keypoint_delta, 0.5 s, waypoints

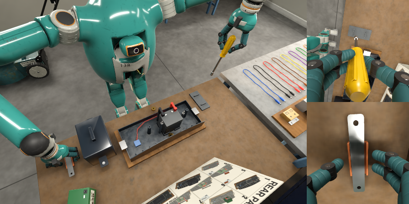R -333 718 157, 1 100 1, 88 -1 48, 44, tips 0 -31 145, 12 30 147, -12 30 147. L 327 378 532, 0 100 0, 61 0 -79, 13, tips 0 16 145, 12 -12 145, -12 -16 145. Base. Camera 742, 5 83 55, 100 -6 0

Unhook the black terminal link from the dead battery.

R512412506509501505494500496t500504500i500495500m500496500 L500500500492499511508499490t500480491i500513494m500521490 B500500500
